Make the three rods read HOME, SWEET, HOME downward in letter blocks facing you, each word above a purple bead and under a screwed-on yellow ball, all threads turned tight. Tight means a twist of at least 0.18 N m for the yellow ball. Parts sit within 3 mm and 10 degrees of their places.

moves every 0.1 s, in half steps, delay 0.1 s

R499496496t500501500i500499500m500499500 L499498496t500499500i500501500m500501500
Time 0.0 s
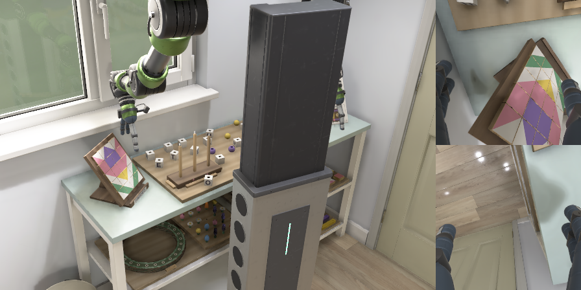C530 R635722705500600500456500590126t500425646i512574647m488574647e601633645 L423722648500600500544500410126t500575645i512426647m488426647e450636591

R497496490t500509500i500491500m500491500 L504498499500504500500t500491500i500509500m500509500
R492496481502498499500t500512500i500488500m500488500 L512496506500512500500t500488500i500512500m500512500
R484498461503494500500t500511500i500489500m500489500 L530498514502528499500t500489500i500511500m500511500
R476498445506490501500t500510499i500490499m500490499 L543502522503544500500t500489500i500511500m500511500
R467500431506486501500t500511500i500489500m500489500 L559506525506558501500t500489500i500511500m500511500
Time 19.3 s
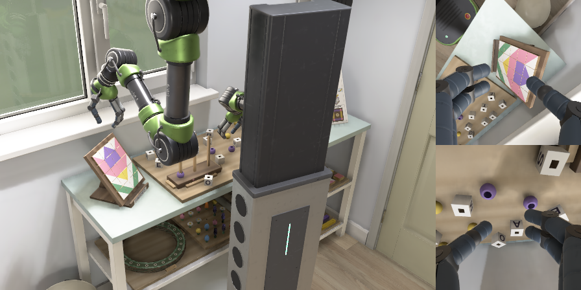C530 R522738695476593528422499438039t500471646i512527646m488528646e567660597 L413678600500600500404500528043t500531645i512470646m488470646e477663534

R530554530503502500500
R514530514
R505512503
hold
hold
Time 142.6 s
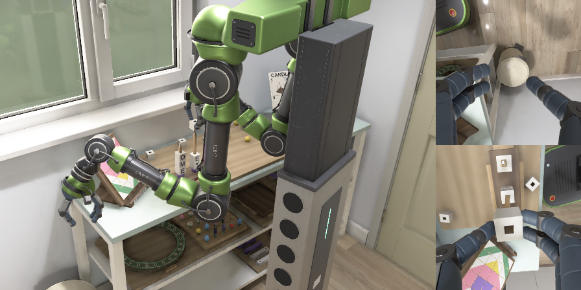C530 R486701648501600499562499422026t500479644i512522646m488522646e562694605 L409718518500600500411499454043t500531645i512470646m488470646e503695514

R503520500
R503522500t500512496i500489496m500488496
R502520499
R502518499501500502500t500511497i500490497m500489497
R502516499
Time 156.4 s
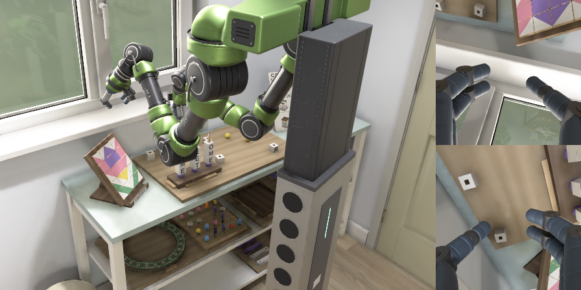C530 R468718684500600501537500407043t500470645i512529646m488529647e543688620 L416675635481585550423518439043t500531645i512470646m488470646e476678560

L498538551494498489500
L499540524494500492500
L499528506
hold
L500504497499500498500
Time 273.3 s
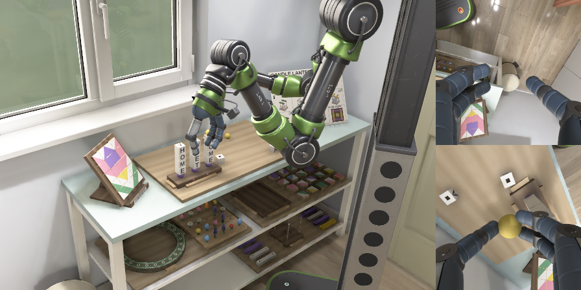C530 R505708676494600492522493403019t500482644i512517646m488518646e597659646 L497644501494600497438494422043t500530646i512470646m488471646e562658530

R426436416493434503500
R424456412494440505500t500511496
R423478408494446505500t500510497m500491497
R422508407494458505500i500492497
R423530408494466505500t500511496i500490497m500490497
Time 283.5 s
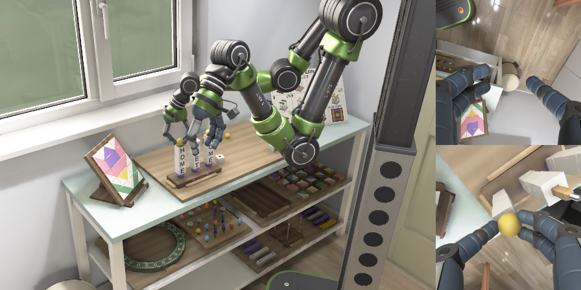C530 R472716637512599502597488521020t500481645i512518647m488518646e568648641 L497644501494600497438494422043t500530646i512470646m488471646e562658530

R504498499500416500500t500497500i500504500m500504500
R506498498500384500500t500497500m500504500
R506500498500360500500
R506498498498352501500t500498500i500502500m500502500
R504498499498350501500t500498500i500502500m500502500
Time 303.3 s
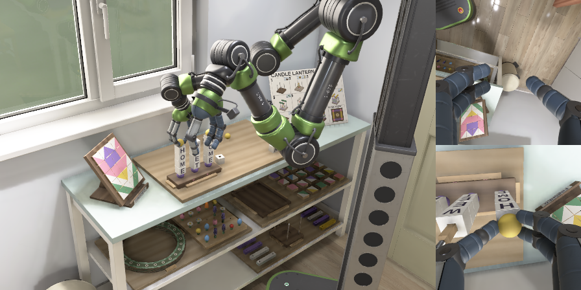C530 R473716637489599493418487445018t500482645i512517646m488517646e547631637 L497644501494600497438494422043t500530646i512470646m488471646e562658530

R503496495499650498500t500513495i500492497
R502496496499650498500i500492498m500490497
R502496496500648500500
R500498497498650501500
R500498497498650501500t500512496
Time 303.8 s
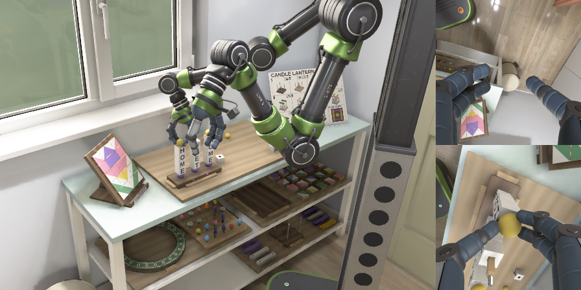C530 R473716637489599507414487549019t500482645i512518646m488518646e545630642 L497644501494600497438494422043t500530646i512470646m488471646e562658530

R499498498497650500500i500493498m500490497
R500498500497648500500t500511496
R497498500498648501500m500491497
R498498501500648500500t500510497
R498498501500650500500i500494498
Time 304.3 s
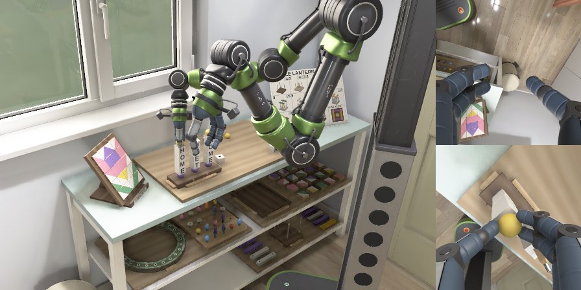C530 R472716636501599513506487599019t500482645i512518646m488518647e558641644 L497644501494600497438494422043t500530646i512470646m488471646e562658530

R500498503498650501500
R501498502500646503500t500510497m500492497
R501498504500636503500t500509497i500495498
R501498502500600503500m500493497
R501498502500556503500t500508497
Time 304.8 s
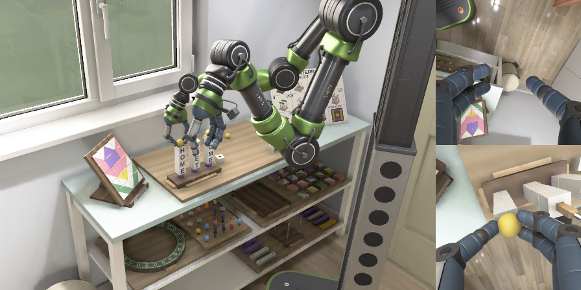C530 R472716637512599505591487540019t500482645i512518646m488518646e567648642 L497644501494600497438494422043t500530646i512470646m488471646e562658530

Rm500493498
R503496500500504500500t500510496i500494498m500491497
Rt500511496i500493498m500490497
Ri500492498
Rt500511496
hold
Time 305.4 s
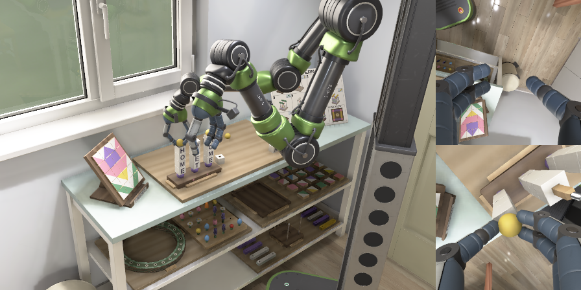C530 R472716637512599502598488517019t500482645i512518646m488518646e568648641 L497644501494600497438494422043t500530646i512470646m488471646e562658530

hold
R503496500
Rt500510497i500493498m500491497
hold
Rt500509497i500494498
Rm500492497
Rt500508497i500495498
Rt500505499i500497499m500495499
R503496500500498500500t500501500i500499500m500499500
R503496500500496500500t500499500i500501500m500501500
R503496500500490500500t500498500i500502500m500502500
R503498500500470500500t500497500i500504500m500504500
R504498499500428500500t500495500i500505500m500505500
R506500498500390500500
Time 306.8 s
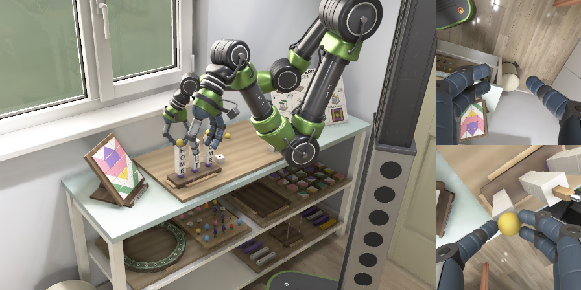C530 R472716637512599503596487524024t500479646i512520646m488520647e568648641 L497644501494600497438494422043t500530646i512470646m488471646e562658530

R505498496498364501500i500502500
R505498496498354501500
R504498499498350501500
R506498501497350500500
R506498501497350500500
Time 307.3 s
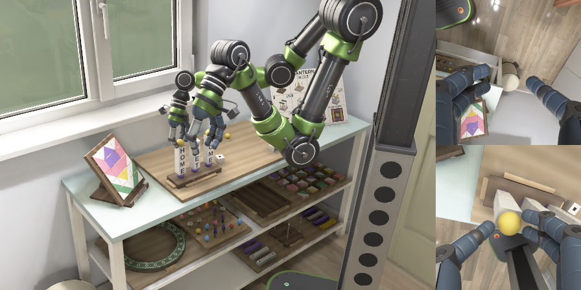C530 R472716636505599512538487592032t500475646i512524646m488524647e562644643 L497644501494600497438494422043t500530646i512470646m488471646e562658530

R506496501497350500500
R507498502500350500500
R507498502500352500500
R507498502499352498500
R505496503499352498500
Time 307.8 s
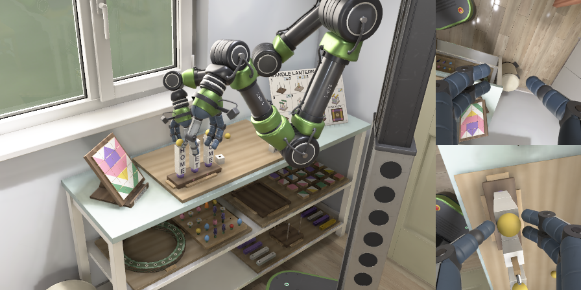C530 R473716636491599510434487574032t500475646i512524646m488524647e549634643 L497644501494600497438494422043t500530646i512470646m488471646e562658530

R505496503499350498500
R505496503500350500500
R504496505500350500500
R504496505500352500500
R502496506502352499500
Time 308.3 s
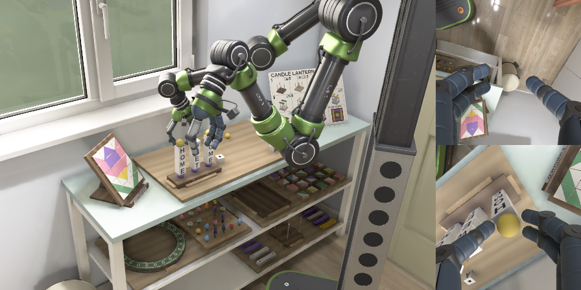C530 R473716637488599496404487474032t500475646i512524646m488524647e544628639 L497644501494600497438494422043t500530646i512470646m488471646e562658530

R504498505503350500500
R500498503501350502500
R501498504501366502500
R503498503501410502500
hold
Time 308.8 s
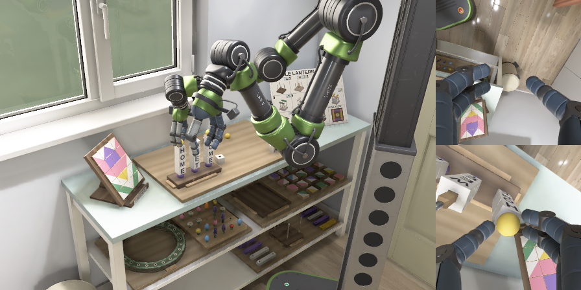C530 R472716637498599487480487403032t500475646i512524646m488524647e554638636 L497644501494600497438494422043t500530646i512470646m488471646e562658530

R504500502500488500500
hold
hold
R503498500500502500500t500506499i500496500m500494499
R503498500500504500500m500494499
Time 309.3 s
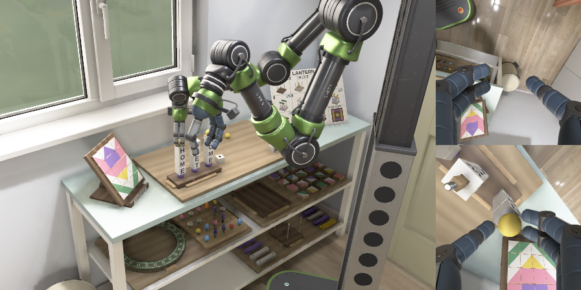C530 R472716638500599488499488401032t500475646i512524646m488524647e557640636 L497644501494600497438494422043t500530646i512470646m488471646e562658530

R503498500500510500500t500506500i500496500m500495500
R503500500500522500500t500503500i500496500m500496500
R504500499500562500500t500510496i500493498m500493498
R507500499500604500500t500520491i500486495m500486495
R507498499500634500500t500521490i500486494m500486494
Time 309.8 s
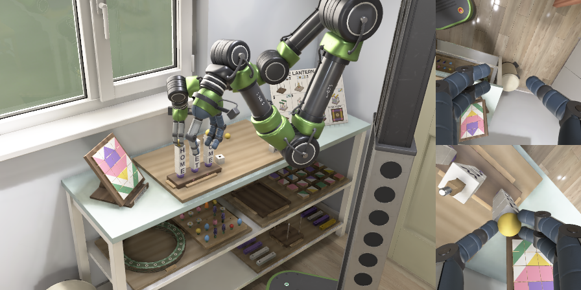C530 R472716637498599488485488402021t500480646i512519646m488518646e555638636 L497644501493600497438494422043t500530646i512470646m488471646e562658530

R506498498500646500500t500521490i500485494m500485494
R505498496500648500500t500520491
R506498495500650500500i500485495
R506498495499650498500
R505498496499650498500
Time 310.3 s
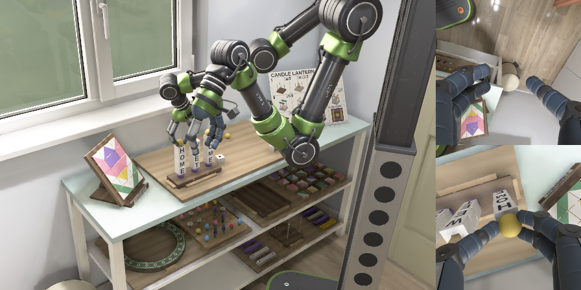C530 R473716637488599496408487464018t500482644i512518645m488517646e545629638 L497644501493600497438494422043t500530646i512470646m488471646e562658530

R503498497499650498500
R502498496499650498500
R502498499499650498500
R500498497497650500500
R499498498498650501500
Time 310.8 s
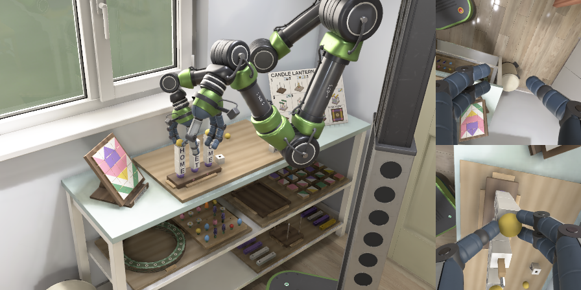C530 R473716636491599509427487567018t500482644i512518646m488517646e547632643 L497644501494600497438494422043t500530646i512470646m488471646e562658530

R499498498498650501500
R500498500498650501500
R498498501498650501500
R498498501498650501500t500519492
R498496501498644501500
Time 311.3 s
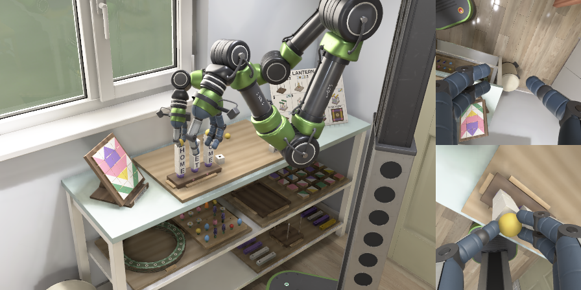C530 R472716636504599512528487595018t500483644i512518646m488517646e560643644 L497644501494600497438494422043t500530646i512470646m488471646e562658530

R500496500500614503500
R503498500500480500500
hold
hold
hold
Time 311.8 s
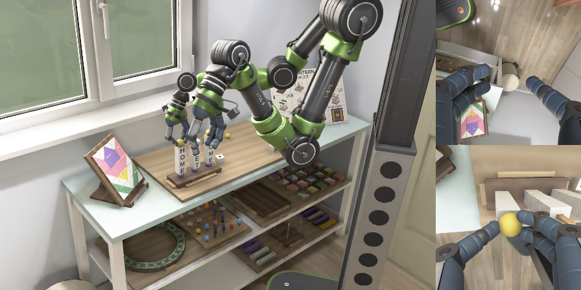C530 R472716636509599510567487573018t500483644i512518646m488517646e564646643 L497644501493600497438494422043t500530646i512470646m488471646e562658530

R504500502500496500500t500517493i500484494
Rt500513495i500488496m500488496
R504500502500498500500t500505499i500496499m500496499
R504500502500496500500t500499500i500501500m500501500
R504500502500494500500t500498500i500502500m500502500
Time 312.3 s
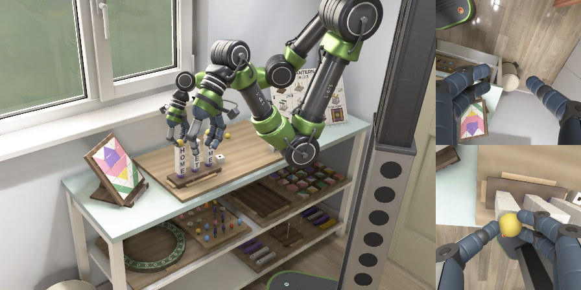C530 R472716636508599510559487579019t500482644i512519646m488518646e564645643 L497644501494600497438494422043t500530646i512470646m488471646e562658530

R504500502498492501500t500497500i500503500m500504500
R504500502495486504500t500497500i500504500m500504500
R504500502491478508500m500504500
R505500503488472507500m500502500
R505500503488470507500t500498500
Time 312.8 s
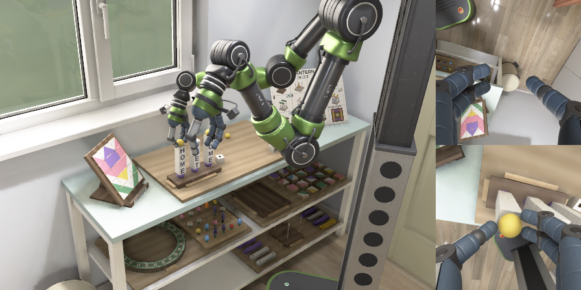C530 R472716636505600508552491585028t500478645i512523646m488523646e564646644 L497644501494600497438494422043t500530646i512470646m488471646e562658530

R504498502491478505500t500497500i500501500m500501500
R503498500t500497501
Ri500501500m500502501
Rt500498501
hold
hold
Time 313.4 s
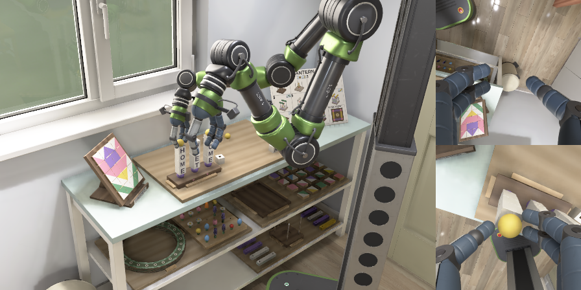C530 R472717636501600503541496591033t500474646i512525647m488525647e564646645 L497644501494600497438494422043t500530646i512470646m488471646e562658530

hold
hold
R503500503
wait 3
R503498500500502500500t500505500i500496500m500495500
R503498500500504500500i500495500m500494500
R502498499t500506500i500495500
R502498499498504501500t500506500i500495500m500494500
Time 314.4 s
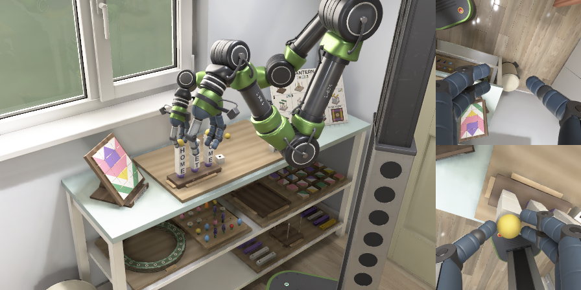C530 R472717637502600503542496590026t500478646i512521647m488521647e564646645 L497644501494600497438494422043t500530646i512470646m488471646e562658530

R502498499498506501500t500505500i500495500m500495500
R503498500500510500500t500505498i500496499m500495498
R503498500500522500500t500516492i500487495m500486494
R503498500500534500500t500526486i500480491m500478490
R501498502500546500500t500524488i500482492m500480491
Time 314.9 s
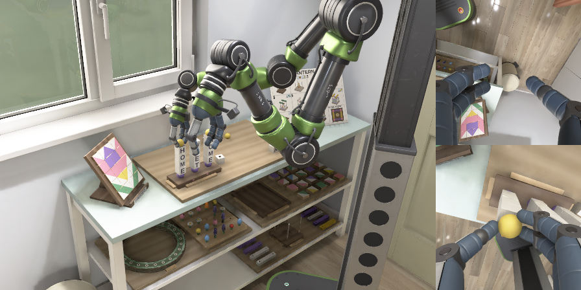C530 R472717636502600503550497586019t500482645i512518646m488518647e565646645 L497644501494600497438494422043t500530646i512470646m488471646e562658530

R501496502500550500500t500526487i500480492m500478491
R503496500500552500500t500527486i500478491m500475489
R503496500500550503500t500528485i500479491m500474488
R501496502500542503500
R501496502500530503500
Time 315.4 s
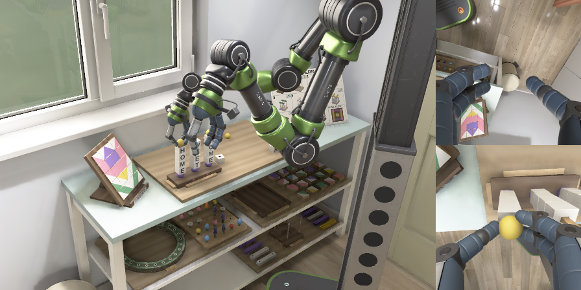C530 R472717637503600502577497563017t500483644i512516645m488519646e570649644 L497644501494600497438494422043t500530646i512470646m488471646e562658530

R501496502500522500500
R501496502500518500500
R503498500500496500500
hold
hold
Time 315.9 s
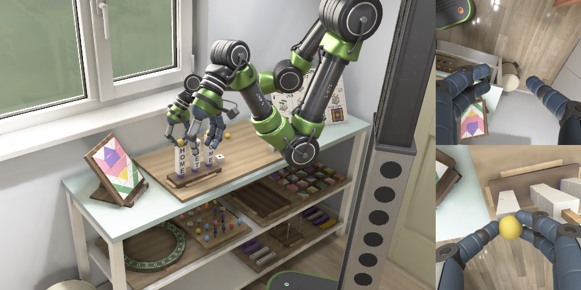C530 R472717637503600502583497556017t500483644i512516645m488519646e571650643 L497644501494600497438494422043t500530646i512470646m488471646e562658530

hold
hold
R503498500500506500500t500520491i500485494m500481493
R503498500500508500500t500506498i500495499m500494499
R503496500500508500500t500499500i500501500m500501500
R504494502500508503500t500498500i500502500m500502500
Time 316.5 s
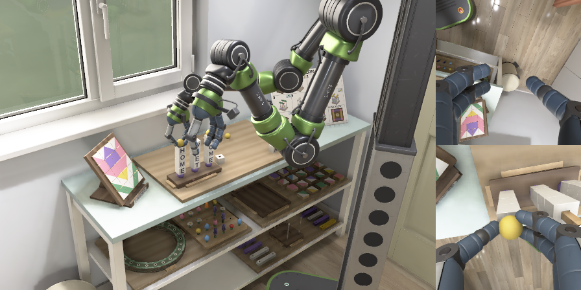C530 R472717637503600502583496556018t500483644i512517646m488519647e571650643 L497644501494600497438494422043t500530646i512470646m488471646e562658530

R504490502t500497500i500504500m500503500
R504484502t500497500
R503474500
R503470500500498500500i500502500m500502500
R503470500500494500500t500498500i500502500
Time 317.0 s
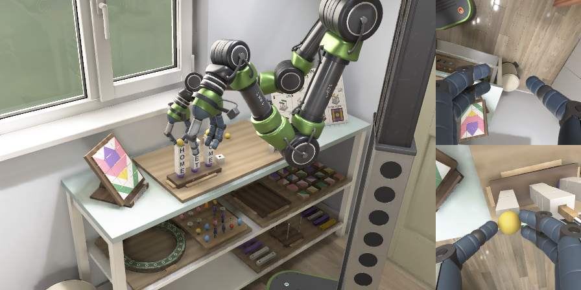C530 R472715637502600502585497553026t500479644i512521646m488522647e572650643 L497644501494600497438494422043t500530646i512470646m488471646e562658530

R503474500499490498500i500502500
R503482500t500498501
Rt500498501i500502500
hold
hold
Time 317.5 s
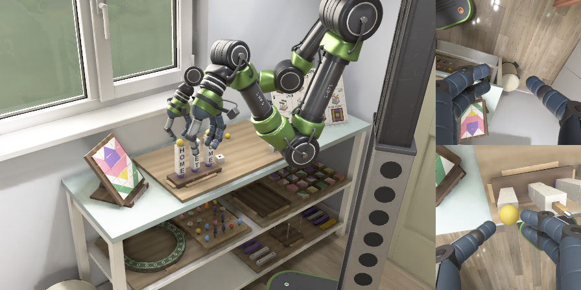C530 R472710637503600501582497557030t500476645i512523646m488524647e572650643 L497644501494600497438494422043t500530646i512470646m488471646e562658530

R508488507501494502500t500496500i500504500m500504499
R517478515500486503500t500493500i500506500m500506499
R536462532498468507500t500494500
R555450548495452509500
R571442566494434512500
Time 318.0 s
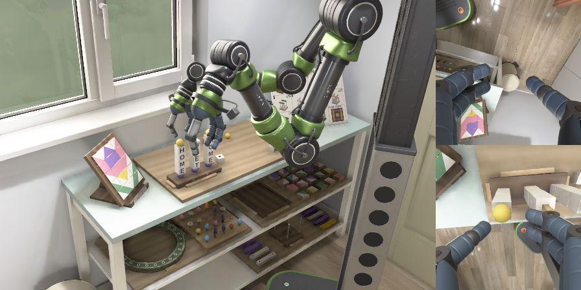C530 R475706640500600501575499566042t500470645i512529646m488529646e574651644 L497644501494600497438494422043t500530646i512470646m488471646e562658530

R582444575495422517500
R590456582502416524500
R594472584505412535500
R594498581514414543500
R593520579519416549500
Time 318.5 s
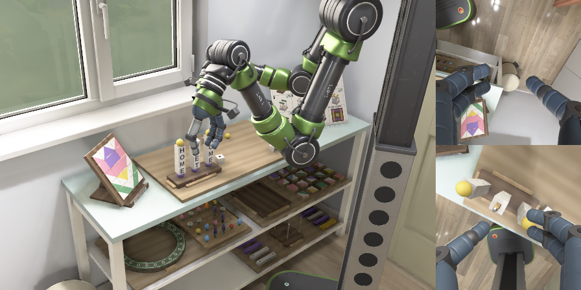C530 R492696656483598497526508596044t500469645i512530646m488530646e587656650 L497644501494600497438494422043t500530646i512470646m488471646e562658530

R591542578528420547500
R587554576531424542500
R576572565530434530500
R560586552525448518500
R538604534515466503500
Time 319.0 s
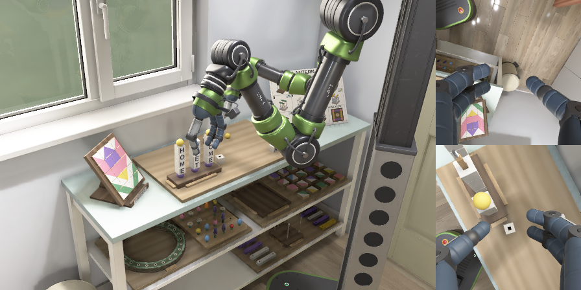C530 R510707672454589497470488595044t500469645i512530646m488530646e604660648 L497644501493600497438494422043t500530646i512470646m488471646e562658530

R521616519505480491500
R506622511498490478500
R501624504493494469500
R500618503492496468500
R498610501492498471500
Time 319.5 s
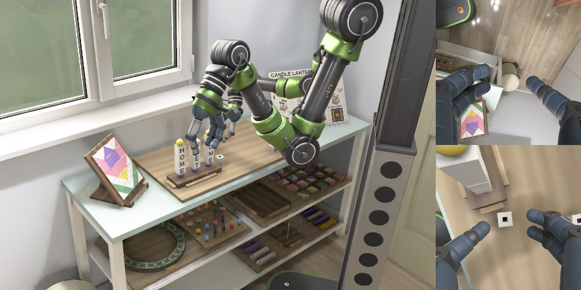C530 R513732676465593492456491590044t500469645i512530646m488530646e599659652 L497644501493600497438494422043t500530646i512470646m488471646e562658530

R501588502494498479500
R502562499496500488500
R504532499
hold
R504502499
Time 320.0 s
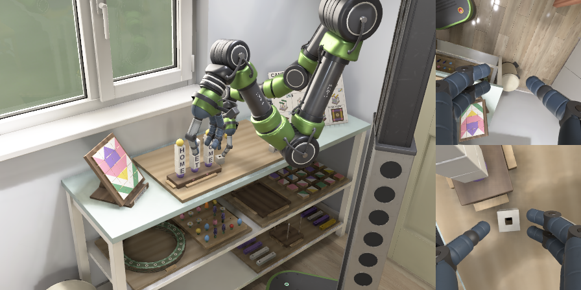C530 R513748676477596488455500589044t500469645i512530646m488530646e585654660 L497644502494600497438494422043t500530646i512470646m488471646e562658530

hold
hold
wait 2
R500498500
R499498498
hold
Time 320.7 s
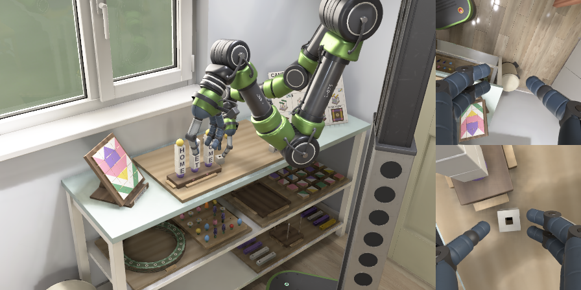C530 R513748676476597489455500589044t500469645i512530646m488530646e585654660 L497644501494600497438494422043t500530646i512470646m488471646e562658530

R502500499
hold
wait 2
R503506500
R503516500
R502526499
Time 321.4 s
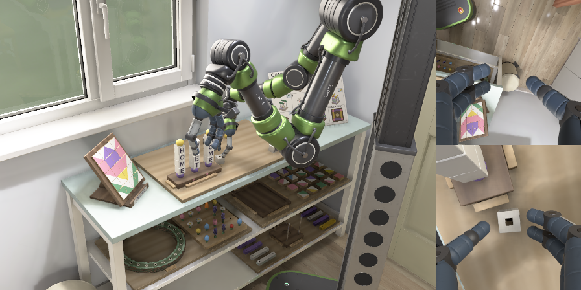C530 R513749676476596489455500589044t500469645i512530646m488530646e585654660 L497644501494600497438494422043t500530646i512470646m488471646e562658530

R500528500500498500500
R502526499
R503522500
R503518500
R503512500
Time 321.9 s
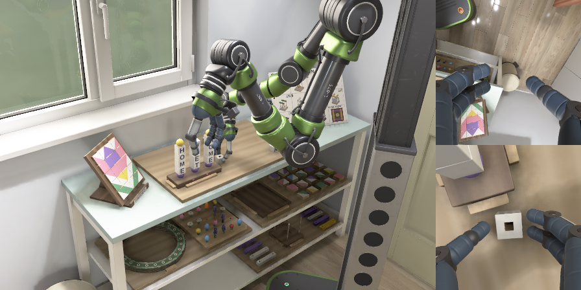C530 R513755676477597488454500589044t500469645i512530646m488530646e580652663 L497644501494600497438494422043t500530646i512470646m488471646e562658530

hold
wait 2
R502500499t500504500i500496500m500497500
R502502499t500505500m500496500
R502502499t500505500i500496500
R502502499t500505500i500496500m500496500
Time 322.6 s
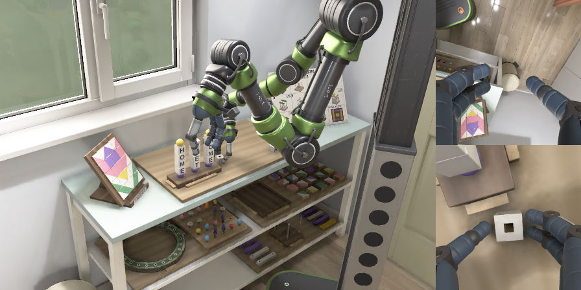C530 R513757676477597488454500589039t500472645i512527646m488528646e578651664 L497644501493600497438494422043t500530646i512470646m488471646e562658530

Rt500505500i500496500m500496500
R503498500i500496500m500496500
R503494500502502499500t500501500i500500501m500499500
R503488500t500510496i500493498m500493498
R503478497t500520492i500486495m500486496
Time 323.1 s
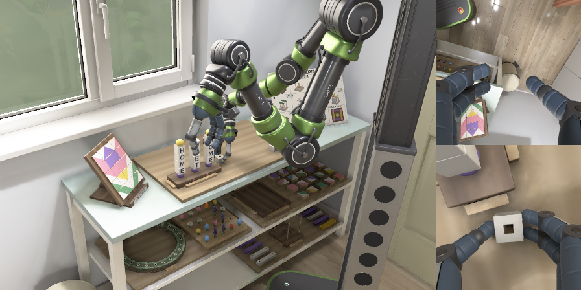C530 R513757676477597488455500589030t500477646i512524647m488524646e578650664 L497644501494600497438494422043t500530646i512470646m488471646e562658530

R502464499500502500500t500523490i500482493m500483494
R497436497500510500500t500519492i500484495m500484495
R495410494499518498500i500483495m500483495
R491388489499528496500t500518493i500484495m500484495
R490376485501536494500
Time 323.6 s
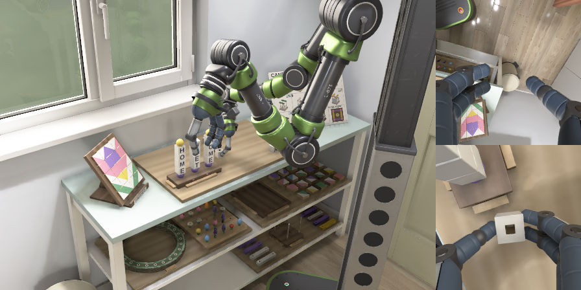C530 R512747675477597490459500591026t500480644i512523646m488523646e586655659 L497644501494600497438494422043t500530646i512470646m488471646e562658530

R488372482501542494500t500517494
R486370480501546494500
R485372481499546496500
R485372481500546497500
R482374481500548497500t500516494i500485495m500485495
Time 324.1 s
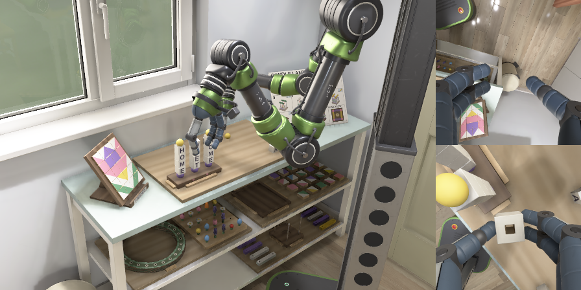C530 R510720672479598497488500599026t500480644i512522646m488523646e596658652 L497644501494600497438494422043t500530646i512470646m488471646e562658530

R479380474502552499500
R466400461502560499500m500486495
R452428447503568500500i500486496
R435464429503578503500
R425492417504582505500
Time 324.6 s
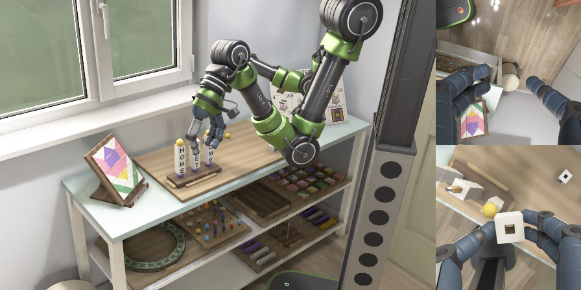C530 R503697666482598507529498596026t500480644i512522646m488523646e598659649 L497644501493600497438494422043t500530646i512470646m488471646e562658530

R423514415503580507500
R431526425505570509500
R450530445505552509500
R469526466503532507500
R489518483
